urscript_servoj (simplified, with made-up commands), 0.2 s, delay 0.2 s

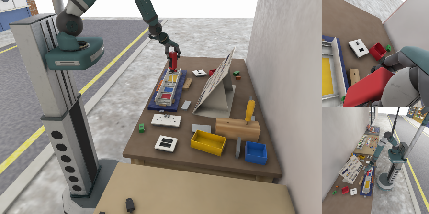R joints -34 42 113 -14 -2, 517 320 206, 4 0 -100, 81 58 3, 35, tips 7 21 123, 25 68 125, 8 73 126. Torso joints 865. Base. Camera 551 -992 688, -8 84 -54, 100 7 -3
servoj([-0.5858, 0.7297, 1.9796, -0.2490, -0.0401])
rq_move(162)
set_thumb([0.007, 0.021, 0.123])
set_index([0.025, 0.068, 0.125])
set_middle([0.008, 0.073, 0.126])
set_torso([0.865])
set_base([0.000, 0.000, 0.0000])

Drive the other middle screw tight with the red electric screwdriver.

servoj([-0.5863, 0.7387, 1.9764, -0.2551, -0.0396])
rq_move(202)
set_thumb([0.016, 0.060, 0.108])
set_index([0.022, 0.048, 0.118])
set_middle([0.006, 0.052, 0.118])
set_base([0.000, 0.000, 0.0004])
